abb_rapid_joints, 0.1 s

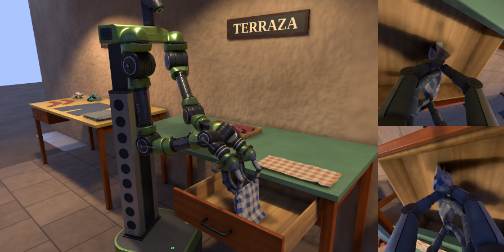R joints 13 -2 110 -13 -51 -161, 564 -358 806, 31 -9 -95, -83 45 -32, 0, tips 0 -6 145, 12 6 145, -12 6 147. L joints -47 34 60 -39 -47 -129, 612 -254 807, 30 -12 -95, 93 -19 32, 0, tips 0 9 145, 12 -7 146, -12 -7 146. Torso joints 557. Base. Camera 761 -1368 1355, -35 90 -26, 94 35 -4
T_ROB_R: MoveAbsJ [13.2,-1.7,110.2,-13.1,-51.0,-161.0], vmax, fine, tool0;
T_ROB_R: g_MoveTo 0.0;
T_ROB_R: Set_thumb [0.0,-6.2,144.9];
T_ROB_R: Set_index [11.5,6.0,145.1];
T_ROB_R: Set_middle [-11.5,6.5,147.1];
T_ROB_L: MoveAbsJ [-47.4,34.3,59.7,-39.1,-46.9,-128.8], vmax, fine, tool0;
T_ROB_L: g_MoveTo 0.0;
T_ROB_L: Set_thumb [0.0,8.5,144.9];
T_ROB_L: Set_index [11.5,-7.1,145.6];
T_ROB_L: Set_middle [-11.5,-7.1,146.4];
Set_torso [557.2];
Set_base [0.0,0.0,0.0];

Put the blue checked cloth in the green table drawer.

T_ROB_R: MoveAbsJ [12.3,-5.9,112.4,-14.4,-50.2,-159.7], vmax, fine, tool0;
T_ROB_R: Set_thumb [0.0,12.6,134.4];
T_ROB_R: Set_index [11.5,-5.6,139.6];
T_ROB_R: Set_middle [-11.5,-11.0,138.5];
T_ROB_L: MoveAbsJ [-48.5,29.8,65.1,-38.5,-49.1,-129.3], vmax, fine, tool0;
T_ROB_L: Set_thumb [0.0,-10.0,135.1];
T_ROB_L: Set_index [11.5,5.9,139.5];
T_ROB_L: Set_middle [-11.5,8.2,139.4];
